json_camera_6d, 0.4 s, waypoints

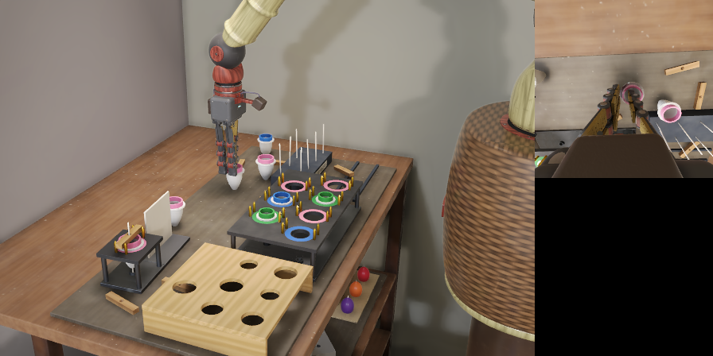R -89 -31 1535, 0 91 41, 39 -38 84, 17. Base. Camera 687, 0 -91 -41
{"arm": {"position": [-0.089, -0.031, 1.535], "rotation": [-0.922, -0.157, 0.355, 0.388, -0.378, 0.841], "gripper": 0.017}, "base": [0.000, 0.000, 0.000]}

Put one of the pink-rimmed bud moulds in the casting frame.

{"arm": {"position": [-0.089, -0.032, 1.536], "rotation": [-0.922, -0.157, 0.355, 0.388, -0.377, 0.841], "gripper": 0.000}, "base": [0.000, 0.000, 0.000]}
